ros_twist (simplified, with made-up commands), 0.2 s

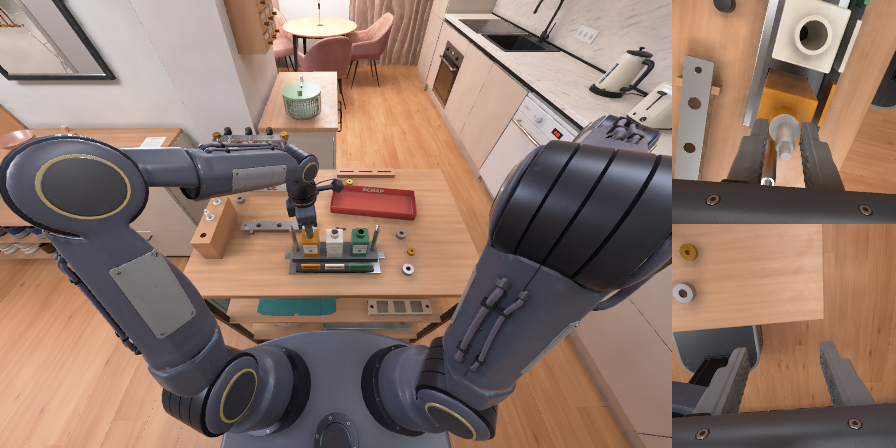R 351 -420 260, 0 0 -100, 0 -100 0, 56. L 429 78 161, 0 -1 -100, -98 -18 0, 26. Base. Head 0 53. Camera 47 -1 683, 61 0 -80, 0 -100 0

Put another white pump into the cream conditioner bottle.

right_twist: {linear: {x: 0.000, y: 0.000, z: 0.000}, angular: {x: 0.00, y: 0.00, z: 0.00}}
right_gripper: {position: 0.056}
left_twist: {linear: {x: 0.001, y: 0.013, z: 0.121}, angular: {x: 0.01, y: -0.03, z: 0.00}}
left_gripper: {position: 0.026}
cmd_vel: {linear: {x: 0.000, y: 0.000}, angular: {z: 0.00}}
head: {pan: 0.00, tilt: 0.00}
